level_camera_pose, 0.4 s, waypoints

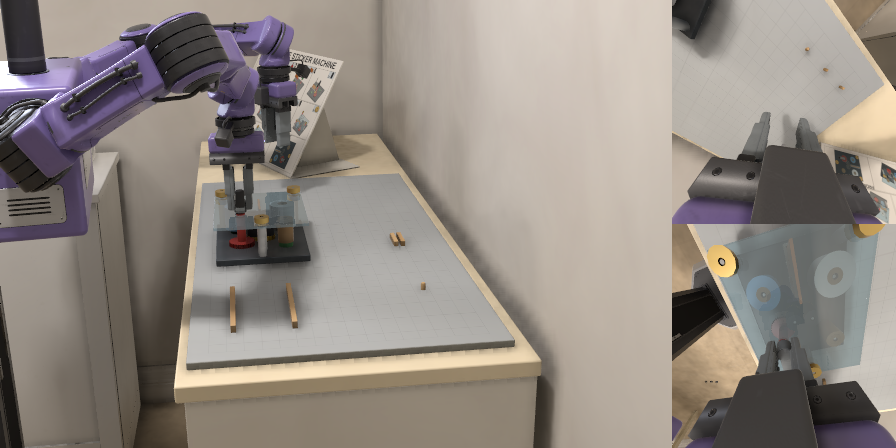R -180 467 1523, 1 100 -5, 100 -1 7, 20. L -134 431 1857, 0 100 0, -62 0 79, 39. Base. Camera 574, -1 32 95, 100 2 0
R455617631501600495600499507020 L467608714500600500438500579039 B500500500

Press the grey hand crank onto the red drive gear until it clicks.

R455616630501600495600499507031 L466608714
